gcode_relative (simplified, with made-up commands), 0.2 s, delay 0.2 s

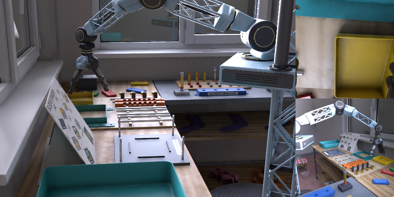R 888 104 104, 0 0 -100, 86 51 0, 152, tips 0 -92 176, 30 90 178, 0 90 178, -30 90 178. Base. Camera -197 1828 627, 38 -88 -28, -92 -40 0

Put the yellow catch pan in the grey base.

G91 G1 X15.2 Y-1.5 Z4.1
